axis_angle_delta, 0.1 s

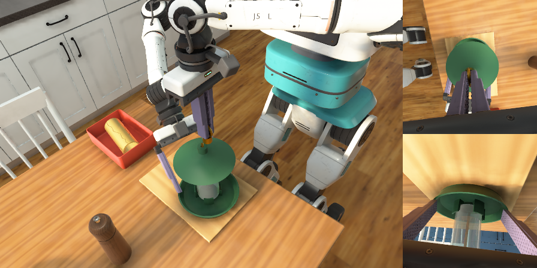R 506 -25 798, 15 70 -70, -98 20 -1, 128. L 508 26 1016, -1 0 -100, 100 8 -1, 6. Base. Camera 787 379 1450, -43 -57 -70, -74 67 -9

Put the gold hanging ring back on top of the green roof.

right position: -0.1 -0.1 -0.8; rotation: -0.83 0.53 -0.19 0.8
left position: 0.5 -1.3 -0.1; rotation: -0.58 -0.82 -0.02 0.5; gripper: 0.0
base: 0.0 0.0 0.0
